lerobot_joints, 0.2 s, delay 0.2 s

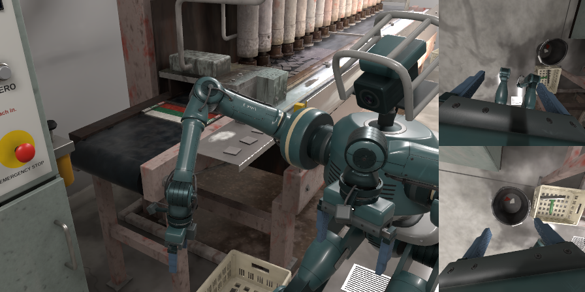R joints -52 138 23 103 -72 49 94, 459 -328 663, 5 -7 -100, -81 -58 0, 90. L joints 129 36 -100 102 -57 97 -115, 395 132 930, 0 0 -100, 0 -100 0, 110. Torso joints 153. Base. Camera 955 395 1433, -61 -66 -44, -73 68 -2
{"right_j1.pos": -51.8, "right_j2.pos": 138.0, "right_j3.pos": 22.8, "right_j4.pos": 103.0, "right_j5.pos": -71.8, "right_j6.pos": 49.4, "right_j7.pos": 93.8, "right_grip.pos": 82, "left_j1.pos": 128.9, "left_j2.pos": 35.9, "left_j3.pos": -99.8, "left_j4.pos": 102.0, "left_j5.pos": -56.6, "left_j6.pos": 96.9, "left_j7.pos": -114.6, "left_grip.pos": 100, "t1.pos": 153.5, "forward.pos": 0.0, "left.pos": 0.0, "turn_left.pos": 0.0}

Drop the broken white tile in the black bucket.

{"right_j1.pos": -46.1, "right_j2.pos": 137.1, "right_j3.pos": 23.4, "right_j4.pos": 103.9, "right_j5.pos": -68.4, "right_j6.pos": 54.5, "right_j7.pos": 91.4, "right_grip.pos": 82, "left_j1.pos": 128.9, "left_j2.pos": 35.9, "left_j3.pos": -99.8, "left_j4.pos": 102.0, "left_j5.pos": -56.6, "left_j6.pos": 96.9, "left_j7.pos": -114.6, "left_grip.pos": 100, "t1.pos": 153.4, "forward.pos": 0.0, "left.pos": 0.0, "turn_left.pos": 0.0}
